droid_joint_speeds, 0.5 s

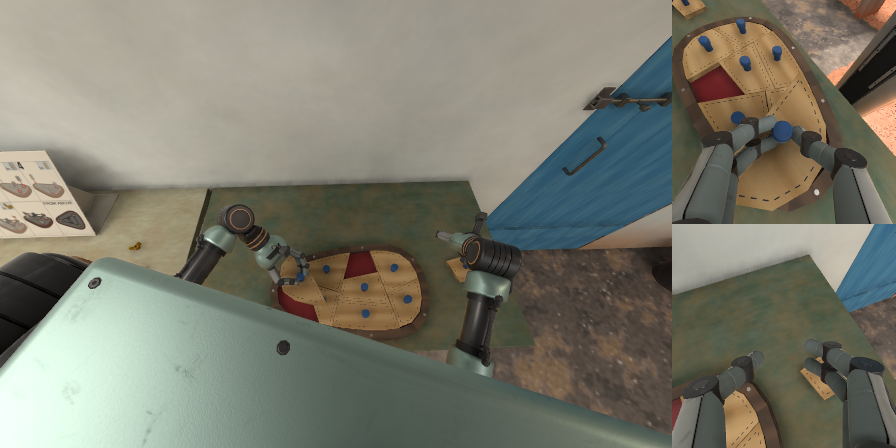R joints -6 -5 117 -4 -72 88, 520 -219 161, 63 -1 -78, 0 -100 0, 44, tips 0 -31 146, 12 30 146, -12 30 146. L joints -16 25 114 65 -97 1, 295 183 116, -16 -63 -76, -97 24 1, 13, tips 0 15 145, 12 -16 146, -12 -14 146. Torso joints 830. Base. Camera 116 20 776, 49 14 -86, 28 -96 0

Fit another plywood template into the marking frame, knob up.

[0.00, 0.00, 0.00, 0.00, 0.00, 0.00, 0.65, 0.000, 0.000, 0.000, 0.000, 0.000, 0.000, 0.000, 0.000, 0.000, -0.04, -0.10, -0.23, -0.15, -0.02, -0.39, 1.00, 0.000, 0.000, 0.000, 0.000, 0.000, 0.000, 0.000, 0.000, 0.000, 0.000, 0.000, 0.000, 0.000]
